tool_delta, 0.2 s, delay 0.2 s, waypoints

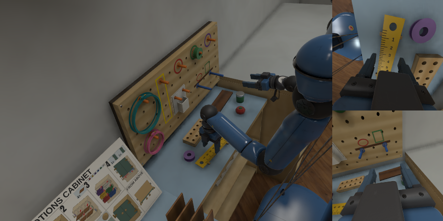R 304 788 1106, -70 24 67, 69 0 73, 69. L 62 963 836, -1 100 0, -71 0 70, 62. Base. Camera 1016, -11 64 76, 99 17 0

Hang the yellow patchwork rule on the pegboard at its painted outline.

R500500500 L499500528500500500500 B500500500
